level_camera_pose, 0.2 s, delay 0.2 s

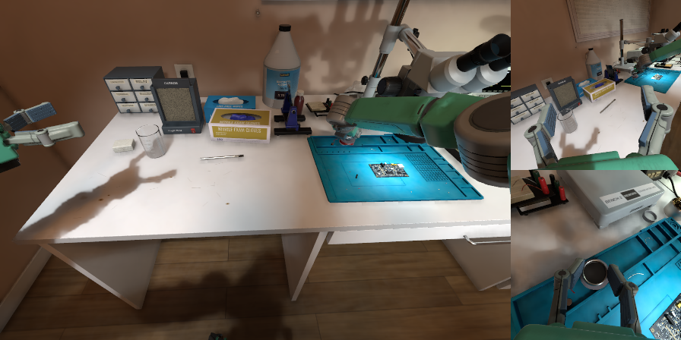R 343 443 652, 46 69 56, 78 0 -63, 38. L -335 195 335, 61 7 79, 79 -6 -60, 116. Base. Camera 488, 0 70 72, 100 0 0
R586611413546569556578500437038 L416549334561507579579494440116 B500500500

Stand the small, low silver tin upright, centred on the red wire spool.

R586613413546569556578499437023 L416549334561507579579494439116
